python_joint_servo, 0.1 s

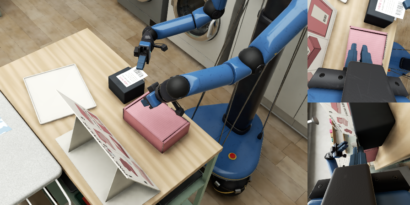R joints 33 -6 78 93 -70 -15, 502 -237 939, 79 61 -6, -7 0 -100, 0. L joints -10 39 61 34 -90 -73, 654 -17 1028, 3 -58 -82, -100 -6 0, 13. Torso joints 786. Base. Camera 1276 626 2072, -46 -45 -76, -75 66 7
right.servo_j([0.571, -0.098, 1.353, 1.623, -1.230, -0.269])
right.gripper.move(0.000)
left.servo_j([-0.182, 0.679, 1.067, 0.596, -1.577, -1.271])
left.gripper.move(0.013)
torso.move(0.786)
base.move(0.000, 0.000, 0.000)

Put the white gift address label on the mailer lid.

right.servo_j([0.571, -0.121, 1.453, 1.524, -1.217, -0.111])
left.servo_j([-0.182, 0.677, 1.073, 0.596, -1.579, -1.270])
